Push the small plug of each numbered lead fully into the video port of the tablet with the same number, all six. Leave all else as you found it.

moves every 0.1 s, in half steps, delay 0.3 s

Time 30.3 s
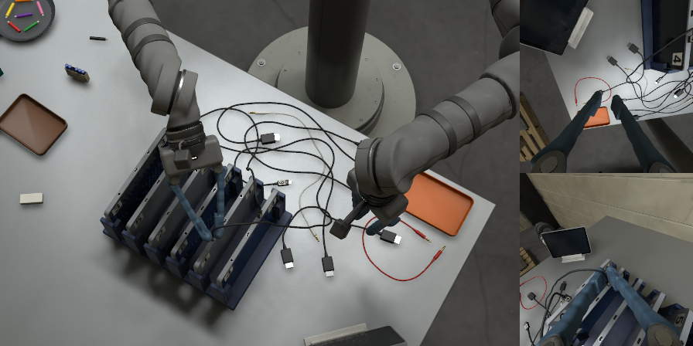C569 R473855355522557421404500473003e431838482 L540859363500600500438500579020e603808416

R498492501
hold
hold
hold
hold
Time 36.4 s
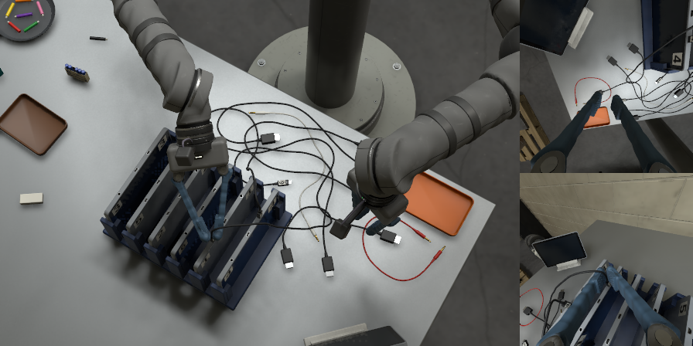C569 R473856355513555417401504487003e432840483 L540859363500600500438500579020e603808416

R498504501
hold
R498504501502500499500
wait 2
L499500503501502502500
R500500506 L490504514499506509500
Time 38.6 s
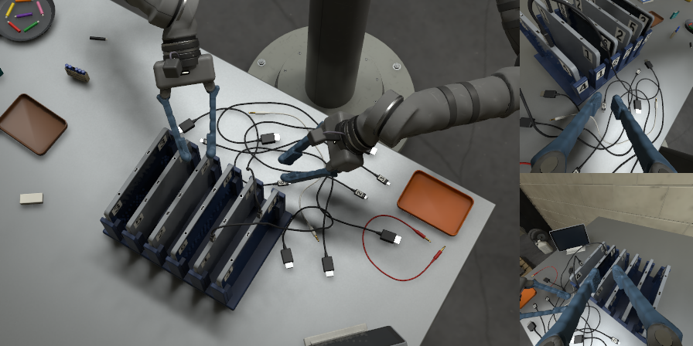C569 R467843389513556418401498483025e410836502 L504881396431572493489499599020e623854434

R506530540485418595500
R505530538482414598500
R505530538480414596500
R505530538480412596500
R505532538477412595497
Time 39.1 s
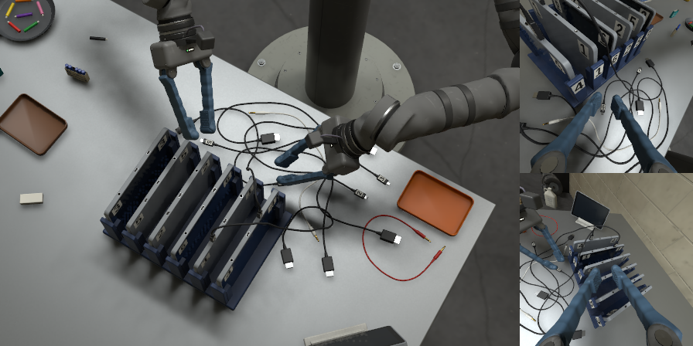C569 R468846400519559421436446445022e402827511 L503884396430571493490500600020e622857436

R505532538475412594500
R508532539472412592500
R505530538471412590500
R507530537470410591500
R507530537467410590500
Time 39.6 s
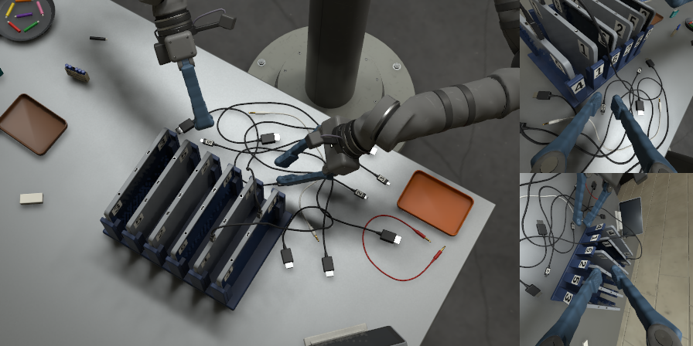C569 R469852407525561425522421443019e397818518 L503885396430571493490500599020e622857436

R505532538465410588500e490456522
R505532538465410588496e492456521
R505530538462408587500e493456519
R505530538461408585500e495460516
R507530536460410581500e496460516
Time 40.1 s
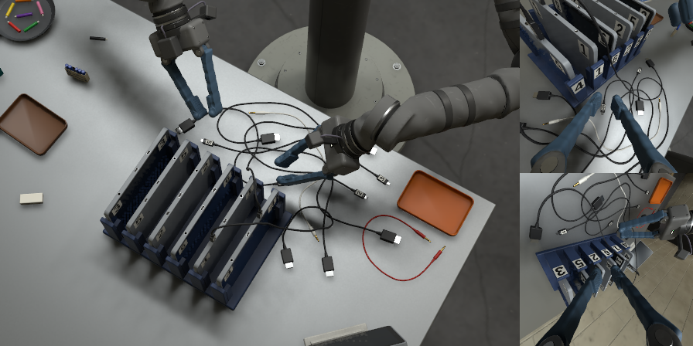C569 R470858415532562429587451497019e394811523 L503884396430571493490500599020e622857436

R509528535460416575500e502444506
R507522529466432561500e506436500
R503516522476450543500e509438495
R500510513487472525500e506458494
R500506506493486513500
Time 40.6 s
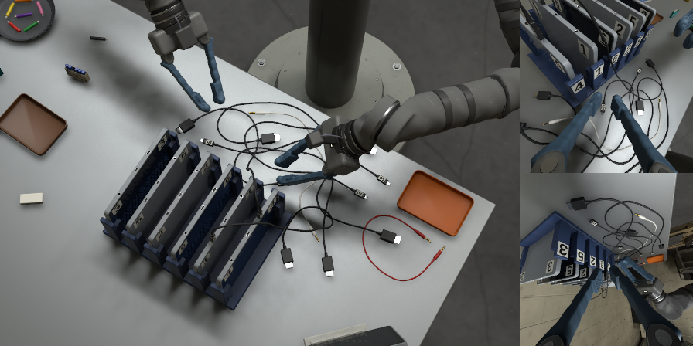C569 R471864422539564433584506554015e393802527 L503884396430571493490500599020e622857436

hold
hold
hold
L500512500
L499526498
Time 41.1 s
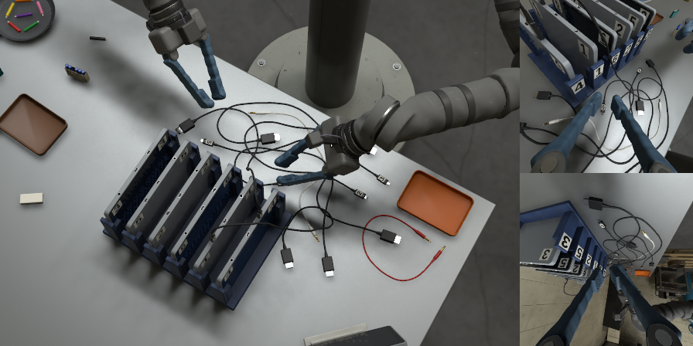C569 R472866425541564435566529570015e394794526 L503884396430571493490500599020e622857436

L499544498498502501500
L499554498
L500552500
L502544499
L502530499
L500522500
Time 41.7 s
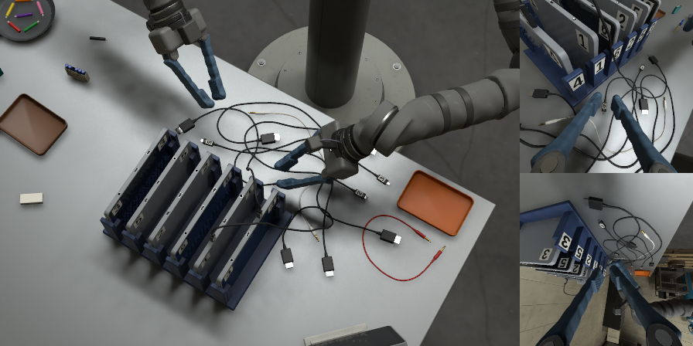C569 R472866425541564435566529570015e395794526 L503889396429571493491500600020e622859437

L500512500
L500506500500500500480
hold
hold
hold
